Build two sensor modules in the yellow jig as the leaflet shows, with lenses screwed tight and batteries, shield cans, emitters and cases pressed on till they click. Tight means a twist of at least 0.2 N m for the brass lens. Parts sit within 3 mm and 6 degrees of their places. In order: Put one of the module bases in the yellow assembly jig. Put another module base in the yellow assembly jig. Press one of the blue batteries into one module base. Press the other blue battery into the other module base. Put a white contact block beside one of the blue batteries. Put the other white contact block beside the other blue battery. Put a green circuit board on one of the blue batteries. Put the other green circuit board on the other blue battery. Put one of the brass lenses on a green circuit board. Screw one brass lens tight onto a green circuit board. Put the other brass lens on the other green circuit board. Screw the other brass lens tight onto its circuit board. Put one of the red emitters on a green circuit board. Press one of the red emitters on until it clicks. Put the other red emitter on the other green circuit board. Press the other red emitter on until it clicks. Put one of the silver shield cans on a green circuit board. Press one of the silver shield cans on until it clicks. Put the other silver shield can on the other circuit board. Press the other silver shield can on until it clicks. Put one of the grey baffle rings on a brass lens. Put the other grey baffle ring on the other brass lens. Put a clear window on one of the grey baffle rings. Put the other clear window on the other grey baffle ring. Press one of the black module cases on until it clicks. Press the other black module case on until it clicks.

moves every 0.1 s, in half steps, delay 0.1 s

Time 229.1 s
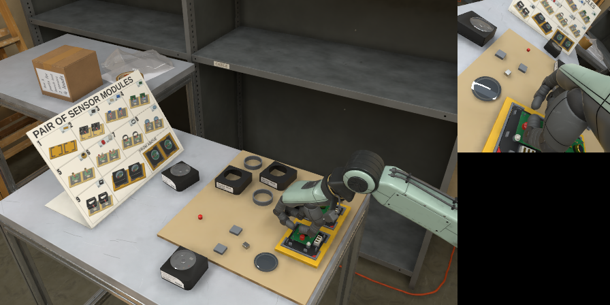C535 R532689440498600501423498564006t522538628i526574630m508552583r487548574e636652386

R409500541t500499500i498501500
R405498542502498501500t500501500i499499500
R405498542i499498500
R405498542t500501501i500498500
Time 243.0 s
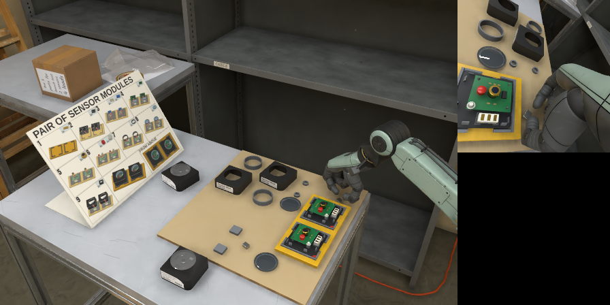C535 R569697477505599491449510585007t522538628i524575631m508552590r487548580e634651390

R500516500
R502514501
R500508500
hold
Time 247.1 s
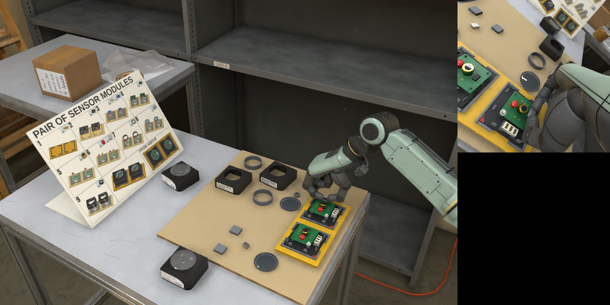C535 R556692470509599495414511549003t522540629i524569631m508554575r487552568e630651395

R500502500500496500500
R500504500500494500500
R500504500
R500506498
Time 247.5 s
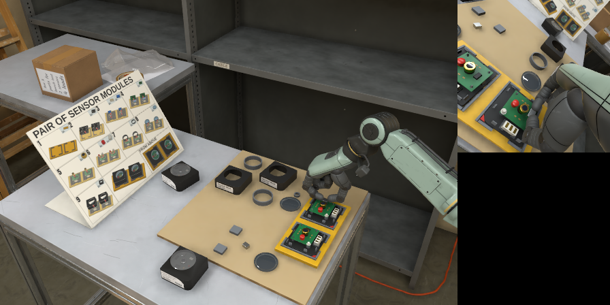C535 R556693470509599495412511547003t522540629i524569631m508554575r487552568e630651395

R500506498
R500506500
R500504500
hold
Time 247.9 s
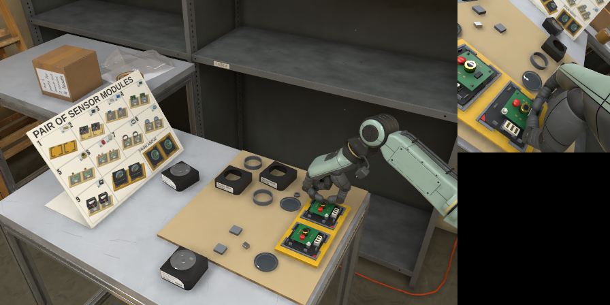C535 R556694470509599495412511547003t522540629i524569631m508554575r487552568e630651395

hold
R502502500t500503499i500497499
Rt500501500i500499500
R501500498t500499500i500501500
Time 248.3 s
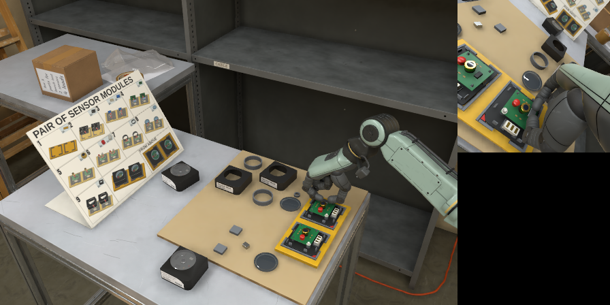C535 R556694470509599495412511547003t522540629i524569631m508554575r487552568e630651395

R501500498500500502500
R501496498503498505500t500498500i500502500
R502492500507500511500t500498500i500502500
R500492498508500515500t500497500i499503500
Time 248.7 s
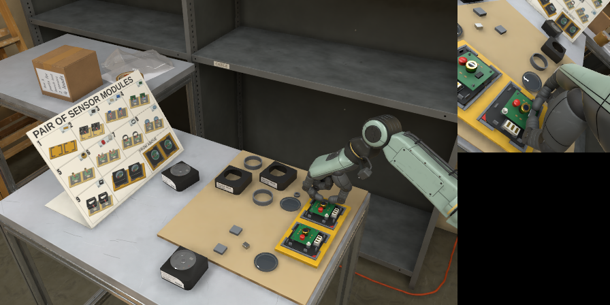C535 R556693469506600497412507547005t522538629i524571631m508554575r487552568e631651394

R500494498508500515500t500499500i499504500m500499506r500498505
R500496500t500501500m500499507r500497508
Ri500501499m500500507r500497508
Rm500500507r500499506
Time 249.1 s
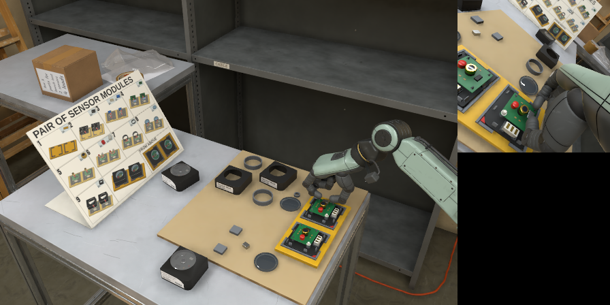C535 R556692469499600501412498547007t522537629i524575631m508553581r487549574e634651390

Rm500500507r500500504
Rt500502500i500498500r500500503
Rt500504500i501495500
Rt500504500
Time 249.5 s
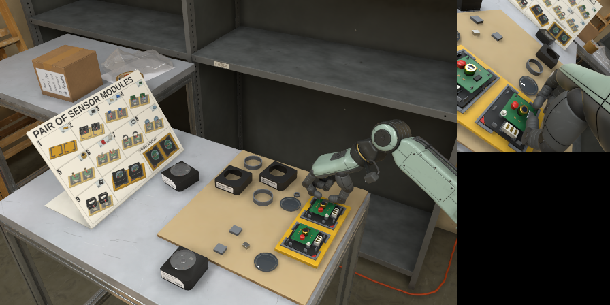C535 R556692469499600501412498547005t522539629i524574630m508552589r487548579e634651390

Rt500503500i501495500
Rt500503500i500495500
Rt500503500i500495500m500500501
Rt500504500i500495500
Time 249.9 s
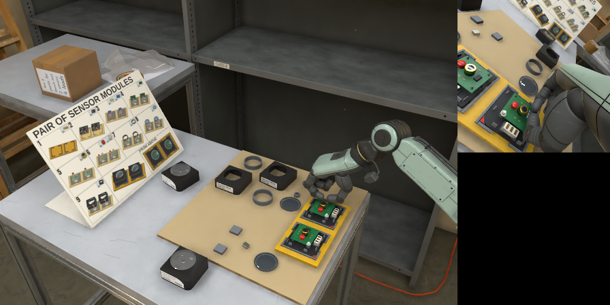C535 R556692469499600501412498547000t522543629i525567631m508553589r487548580e634651390

Rt500504500
Rt500504500
Rt500504500
Rt501506496i502493496m500500499r500500499
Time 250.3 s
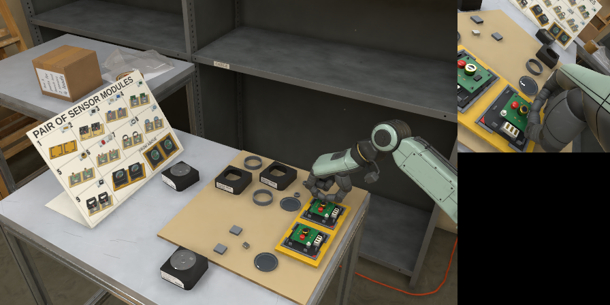C535 R556692469499600501412498547000t522547629i525564631m508552590r487548580e634651390

Rt501510494i502489494m500499496r500500496
R500502500t501505497i501494497
R500506500t500501499i500498499m500500496r500500496
R500510498t500500499i500499500m500500496r500500497
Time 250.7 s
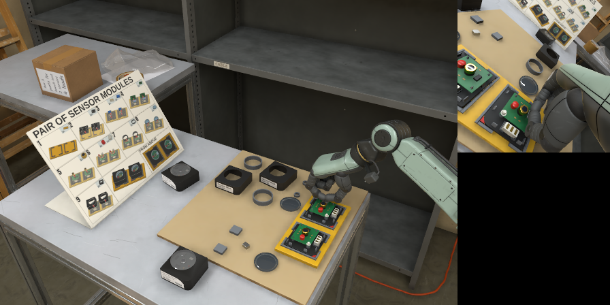C535 R556693469499600501412498547000t522548629i525562630m508552586r487548576e634651390

R500512498m500500496r500500497
R500514500t501506497i501495497m500501497r500501498
R502516500t503516491i503486491
R502518500t504525484i505478484m500501498r500501498
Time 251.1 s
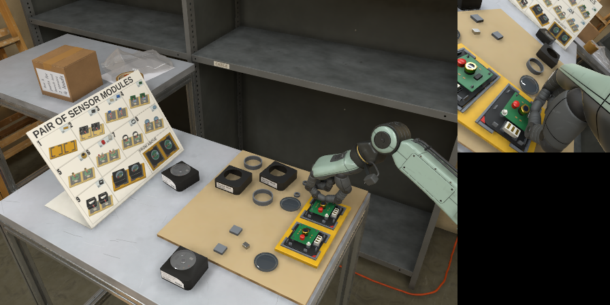C535 R556693469498600501412498547000t522548627i526562629m508553581r487549573e634651390

R500518498t505526483i505477483m500500497r500501497
Ri505477484m500500497
R501510498m500500497r500501498
R501502498m500501497r500501498
